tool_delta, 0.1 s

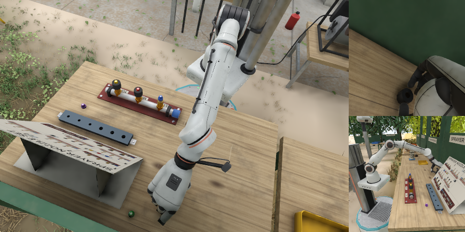R 62 753 142, 0 100 0, -50 0 -87, 26, tips 24 33 155, 23 100 156, 9 62 105, -14 57 93, -30 56 84. Camera 767, 8 83 55, 100 -9 0

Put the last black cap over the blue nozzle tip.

R500501504500500500499t500500500i500501500m500500499r500500499l500500500
